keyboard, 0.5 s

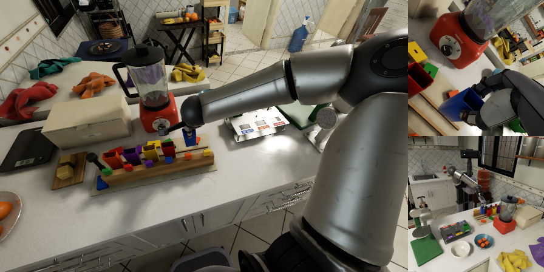R -53 425 370, 0 100 0, -22 0 97, 20, tips 12 21 104, 20 53 106, 5 54 105, -8 34 51. Base. Head -16 50. Camera 563, 0 77 64, 100 0 0

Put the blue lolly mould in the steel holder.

> d100 r14 w45 q2 x15 ring 0 1 -4
